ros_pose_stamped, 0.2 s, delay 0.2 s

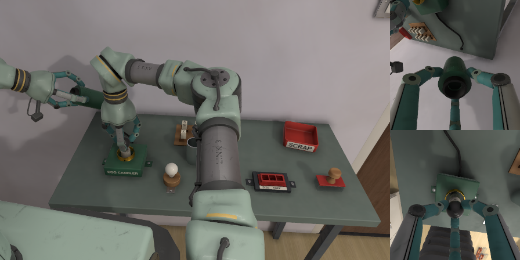R 507 88 94, 0 0 -100, -20 -98 0, 29, tips 0 -22 146, 20 11 146, -20 11 146. L 607 259 163, 59 -57 -57, -17 61 -77, 52, tips 0 34 146, 30 -17 146, -29 -17 146. Camera -43 -192 641, 76 10 -64, 16 -99 4
right_pose: {position: {x: 0.5070, y: 0.0879, z: 0.0944}, orientation: {x: -0.995, y: 0.102, z: -0.001, w: 0.001}}
right_gripper: {position: 0.0292}
right_thumb: {thumb_x: 0.0000, thumb_y: -0.0224, thumb_z: 0.1463}
right_index: {index_x: 0.0197, index_y: 0.0110, index_z: 0.1463}
right_middle: {middle_x: -0.0197, middle_y: 0.0114, middle_z: 0.1460}
left_pose: {position: {x: 0.6067, y: 0.2591, z: 0.1629}, orientation: {x: -0.209, y: 0.862, z: -0.389, w: 0.250}}
left_gripper: {position: 0.0518}
left_thumb: {thumb_x: 0.0000, thumb_y: 0.0337, thumb_z: 0.1462}
left_index: {index_x: 0.0296, index_y: -0.0172, index_z: 0.1460}
left_middle: {middle_x: -0.0295, middle_y: -0.0166, middle_z: 0.1459}

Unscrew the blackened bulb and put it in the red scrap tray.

right_pose: {position: {x: 0.5064, y: 0.0878, z: 0.0947}, orientation: {x: -0.921, y: -0.390, z: 0.000, w: 0.001}}
right_gripper: {position: 0.0147}
right_thumb: {thumb_x: 0.0000, thumb_y: -0.0066, thumb_z: 0.1393}
right_index: {index_x: -0.0003, index_y: -0.0002, index_z: 0.1359}
right_middle: {middle_x: -0.0021, middle_y: 0.0007, middle_z: 0.1366}
left_pose: {position: {x: 0.6064, y: 0.2590, z: 0.1634}, orientation: {x: -0.209, y: 0.862, z: -0.389, w: 0.250}}
left_gripper: {position: 0.0370}
left_thumb: {thumb_x: 0.0000, thumb_y: 0.0081, thumb_z: 0.1362}
left_index: {index_x: -0.0010, index_y: 0.0020, index_z: 0.1292}
left_middle: {middle_x: -0.0010, middle_y: 0.0002, middle_z: 0.1327}
